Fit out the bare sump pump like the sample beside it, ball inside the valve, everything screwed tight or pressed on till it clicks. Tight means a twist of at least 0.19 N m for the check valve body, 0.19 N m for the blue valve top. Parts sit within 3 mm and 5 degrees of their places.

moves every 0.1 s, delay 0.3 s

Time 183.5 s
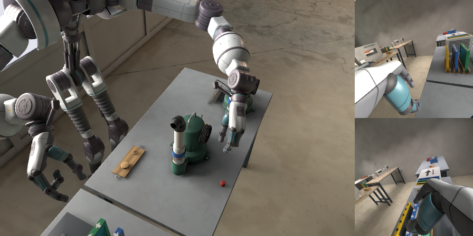C545 R430678361570564469459500409035t521520653i522596655m509555593e297680424 L551721434474595482488515598028t521476653i522409655m509446593e540657579

L505545496504516490500e487519472
L505544495504516489500e486517471
L504544495504515489500e485516470
L503540496503513490500e485514472
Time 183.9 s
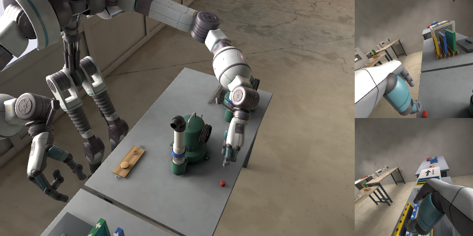C545 R430678361570564469459500409035t521520653i522596655m509555593e297680424 L554739433484598492511510599029t521477654i522408655m509446593e535666568

L503534497503511492500e486512476
L502525498502509494500e489509480
L501518499502506496500
L501509499501503497500
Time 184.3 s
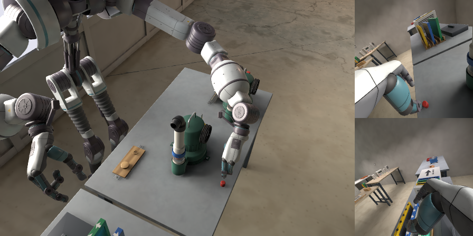C545 R430678361570564469459500409035t521520653i522596655m509555593e297680424 L556755431496600498531503595029t521477654i522408655m509446593e529672556

L500504499
hold
hold
L501500500
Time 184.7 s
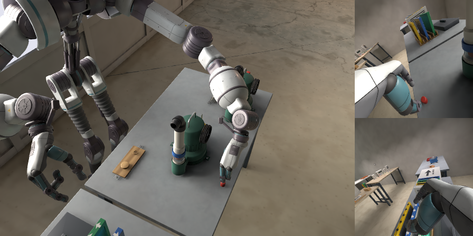C545 R430678361570564469459500409035t521520653i522596655m509555593e297680424 L556761431500600500537500593029t521477654i522408655m509446593e527674552

hold
hold
hold
L499506500t500495500i500502500
L499513501500501500500t500494500i501505500
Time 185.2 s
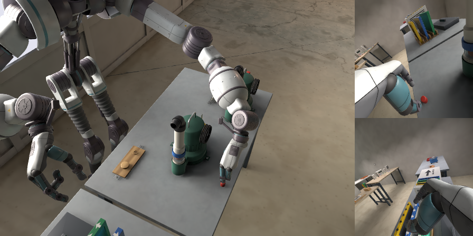C545 R430678361570564469459500409035t521520653i522596655m509555593e296680424 L557761431500600500536500593029t521477654i522408655m509446593e527674552

L499525501t501486497i502512498m500500498
L499530500t500498500i500501500m500499500
L498533499t500498500i500502500m500499500
L500528500t501487497i502513497m500500498
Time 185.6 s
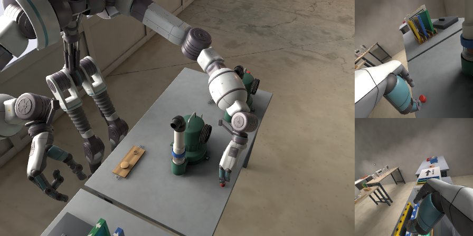C545 R430678361570564469459500409035t521520653i522596655m509555593e296680424 L556766431500600500537500593020t522470653i523413654m509446593e525677550

L500519500t500502500i500500501m500501500
L500511500i499496501
Lt499510502i498491502m500500502
Lt499504501i499497500
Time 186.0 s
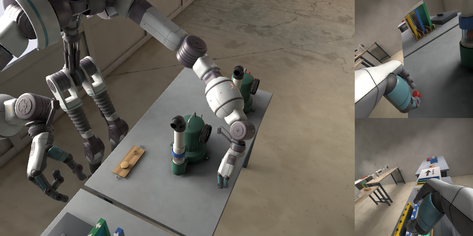C545 R430678361570564469459500409035t521520653i522596655m509555593e297680424 L556777431500600500537500593007t522461652i524422653m509446591e519683546

hold
hold
Lt500496500i500503500
Lt500493500i501505500
Lt500493500i501505500
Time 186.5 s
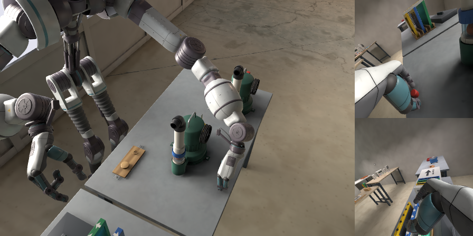C545 R430678361570564469459500409035t521520653i522596655m509555593e296680424 L556778431500600500537500593021t521471654i522414655m509446593e519683545

Lt500494500i501506500
Lt500495500i500505500
Lt500495500i500505500
Lt500495500i500505500
Lt500497499i500503499
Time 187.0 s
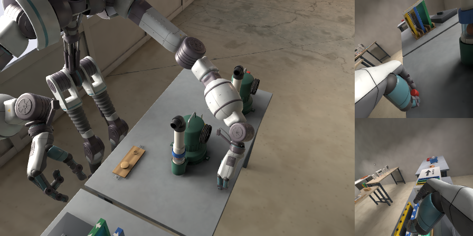C545 R430678361570564469459500409035t521520653i522596655m509555593e296680424 L556778431500600500537500593010t521463654i523420655m509446593e519683545

Lt500493498i501507498m500500497
Lt501489496i502511496m500501496
Lt501488496i502511496
L500496500t501488497i502512497m500500496
